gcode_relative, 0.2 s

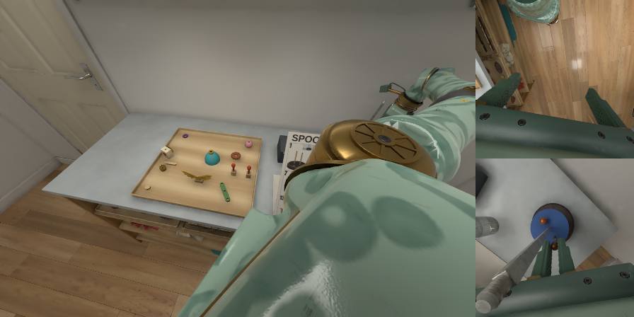R -42 -815 145, 22 -4 -97, -18 -98 0, 12. L 349 264 326, 0 0 -100, 0 100 0, 110. Base. Head -55 48. Camera 112 -65 550, 38 -55 -74, -82 -57 0

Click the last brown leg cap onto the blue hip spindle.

T1 G91 G1 X0.0 Y0.0 Z0.0 A0.0 B0.0 C0.0 S0.0
